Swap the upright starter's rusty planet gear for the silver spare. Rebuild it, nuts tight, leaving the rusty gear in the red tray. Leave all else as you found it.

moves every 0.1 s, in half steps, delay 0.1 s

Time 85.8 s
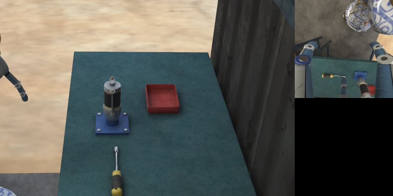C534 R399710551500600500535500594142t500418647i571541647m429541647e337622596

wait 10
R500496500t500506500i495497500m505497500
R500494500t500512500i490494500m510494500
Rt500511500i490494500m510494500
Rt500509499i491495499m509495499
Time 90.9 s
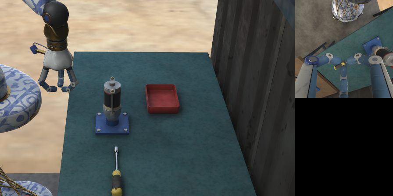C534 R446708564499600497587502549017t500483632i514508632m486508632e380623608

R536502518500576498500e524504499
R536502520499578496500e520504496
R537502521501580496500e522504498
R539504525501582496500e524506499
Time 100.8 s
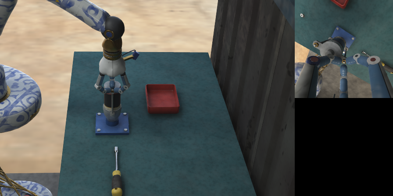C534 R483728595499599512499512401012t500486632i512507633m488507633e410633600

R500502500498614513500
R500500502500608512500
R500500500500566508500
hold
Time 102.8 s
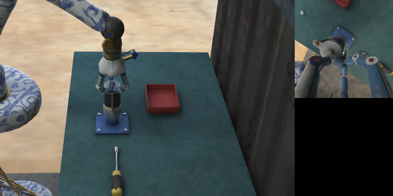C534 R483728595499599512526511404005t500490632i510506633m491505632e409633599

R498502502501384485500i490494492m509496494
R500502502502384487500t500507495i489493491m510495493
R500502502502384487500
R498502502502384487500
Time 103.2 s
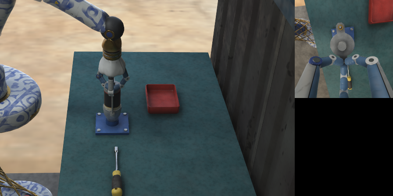C534 R483728595499599511591506458005t500490632i510506633m491505632e409633595

R498502502500384488500e497506472
R498502502500386488500
R498502502502386487500
R499502504502386487500
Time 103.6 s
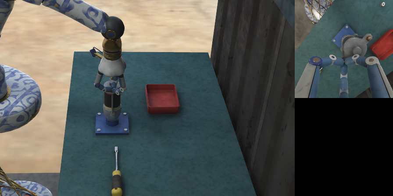C534 R483728595499599511591496542004t500491632i509506633m491505632e408635590

R498502502502384487500
R498502502500384488500
R496502503500384488500
R496502503502386487500
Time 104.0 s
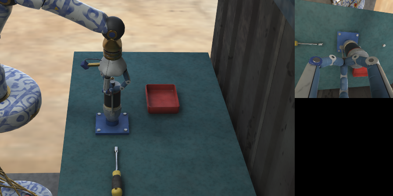C534 R483728595499599511536490593004t500490632i509506633m491505633e407636585

R496502503502384487500
R496502503501384485500e497516462
R496502503501384485500
R496504501500384488500
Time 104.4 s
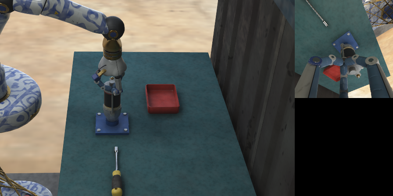C534 R483728595499599512442490581004t500490632i509505632m491505633e407639578

R498504500500394488500
R498502500501434494500
R498504500500476498500
R498504500500496500500
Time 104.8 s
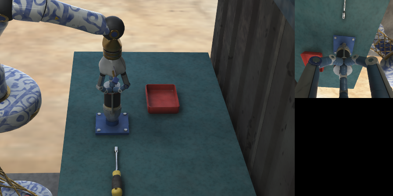C534 R483728595499599511405495532004t500490632i509505632m491504633e407643571

hold
hold
Rt500506496i492495494m509497494
R498502500500510502500t500502499i497498498m503499498
R498502500499550506500t500499500i501500500m499500500
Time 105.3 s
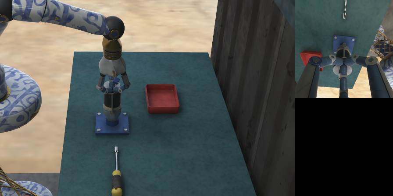C534 R483728595499599511405495531004t500490632i509505632m491504633e407643571

R498500500498592511500t500498500i501501500m499501500
R498500500498612513500t500498500i502502500m498501500
R498498500498616513500t500497500i503502500m497502500
R500498500498616513500
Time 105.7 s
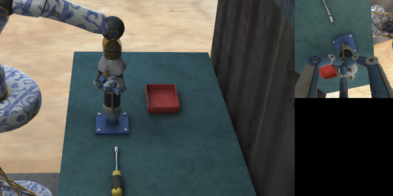C534 R483728595499599511438490577007t500488632i510506632m490505633e407639577

R500498500500616512500t500499500m498501500
R500500500500616512500m499501500
R500500500499616515500
R500500500499616515500
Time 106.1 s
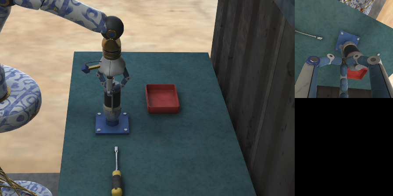C534 R483728595499599512521489597012t500486632i512507632m488507633e407636584

R500500500500614512500
R500498500500614512500
R500498500498614513500
R500500500499616515500
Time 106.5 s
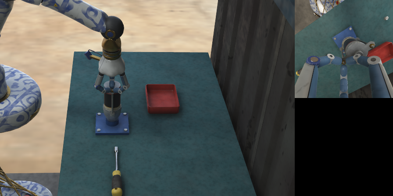C534 R483728595499599512588495547012t500486632i512507632m487507633e408634590

R500500500500616512500
R500500500500616512500e503498514
R500500500498616513500
R500500500499614515500
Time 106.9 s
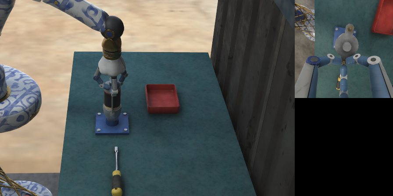C534 R483728596499599512592505462012t500486632i512507632m487507633e408633594

R500498502500616512500
R500500500500616512500
R500500498498616513500
R500500500499616515500
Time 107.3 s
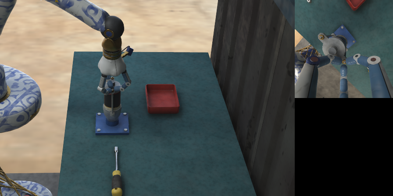C534 R483728596499599512530511405012t500486632i512507632m487507633e409633599

R500498500501616514500
R500498500498614513500
R500500500498616513500
R500502500498616513500
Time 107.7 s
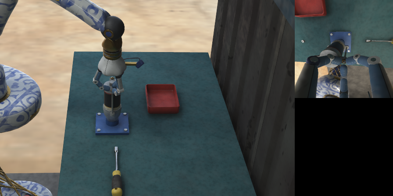C534 R483728595499599512446509416012t500486632i512507632m487507633e410633603

R500504500499616515500
R500502502501614514500
R500500500500608512500
R498500500500568508500
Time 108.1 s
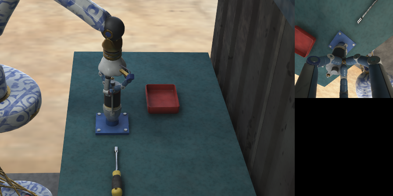C534 R483728595499599512401500487012t500486632i512507632m487507633e411633606

R498500500498524502500
R500500500
hold
Rt500502500i498499500m502499500
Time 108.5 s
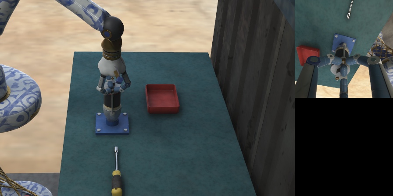C534 R483728595499599511402497518012t500486632i512507632m488507633e411633608

Rt500505500i496498500m504497500
hold
R500502500500498500500t500499500i496498500m504497500
Ri501500500m504497500
R500502502500498500500t500502499i498498499m502499499
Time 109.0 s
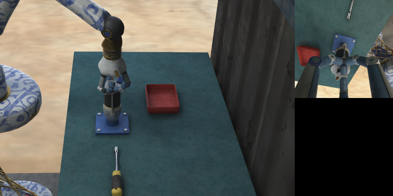C534 R483728595499599511402497517006t500488633i510506633m491505633e411633608

R500502500500490500500t500505498i495498497m504499497
R500502500501452496500i495497496m504498496
R500502500500412490500e496500478
R500502500499390486500t500504498i494496496
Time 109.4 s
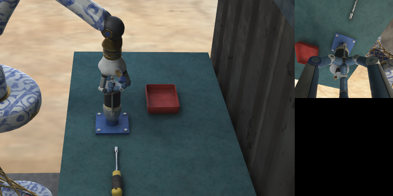C534 R483728595499599511400498502006t500488632i510506633m492504632e411633607

R500502500501384485500t500505497i493495495m505497496
R500502500502384487500i492495495m506496496
R500502500500382488500t500506497i491494494m507496495
R502502502499382486500
